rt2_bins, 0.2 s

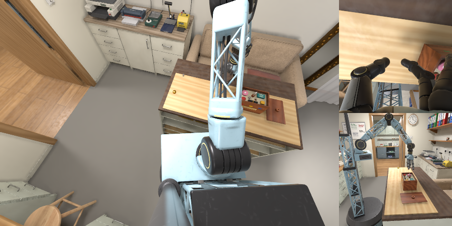R 632 -255 158, -9 1 -100, -28 -96 1, 29, tips 0 -28 176, 30 125 157, 0 25 178, -30 124 157. Camera 1 200 952, 43 -2 -90, -5 -100 0

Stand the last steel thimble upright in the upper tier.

0 151 161 120 129 131 131 206 128 128 128 128 128 128 128 128 128 128 128 128
